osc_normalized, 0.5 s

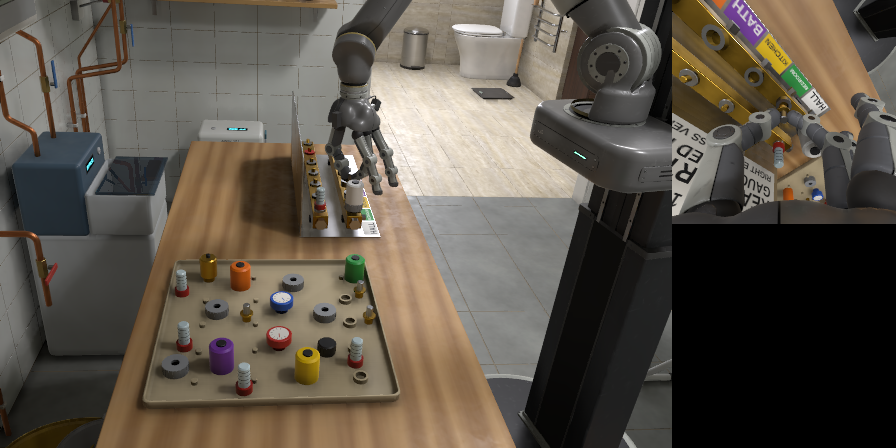R 455 -291 113, -3 4 -100, -56 82 5, 6, tips 0 -16 175, 30 96 176, 0 13 178, -30 96 176. Base. Camera 891 944 677, -28 -84 -47, -96 28 6

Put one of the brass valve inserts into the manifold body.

[-0.001, 0.015, -0.049, 0.020, 0.005, 0.009, 1.00, 0.000, 0.000, 0.000, 0.000, 0.000, 0.000, 0.000, 0.000, 0.000, 0.000, 0.000, 0.000, 0.000, 0.000, 0.000]
